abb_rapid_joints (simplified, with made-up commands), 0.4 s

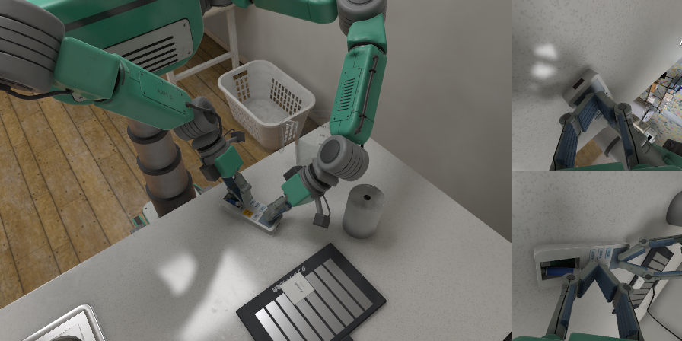R joints 120 -12 48 111 -118 -45 33, 429 65 47, 50 16 -85, 82 23 53, 0. L joints 94 28 62 84 -37 -55 -152, 490 88 34, -32 -58 -75, 9 -81 58, 0. Torso joints 393. Base. Camera 857 -171 729, -54 34 -77, 58 81 -5
T_ROB_R: MoveAbsJ [119.6,-12.1,48.2,111.4,-117.6,-45.5,32.7], v10, fine, tool0;
T_ROB_R: g_MoveTo 0.0;
T_ROB_L: MoveAbsJ [93.5,28.4,62.3,84.4,-37.0,-55.1,-151.6], v10, fine, tool0;
T_ROB_L: g_MoveTo 0.0;
Set_torso [393.0];
Set_base [0.0,0.0,0.0];

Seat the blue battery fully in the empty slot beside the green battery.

T_ROB_R: MoveAbsJ [118.6,-11.2,48.2,111.9,-121.2,-46.1,30.8], v10, fine, tool0;
T_ROB_L: MoveAbsJ [92.5,27.8,61.9,83.4,-37.2,-55.0,-152.0], v20, fine, tool0;
Set_base [0.1,0.2,0.0];
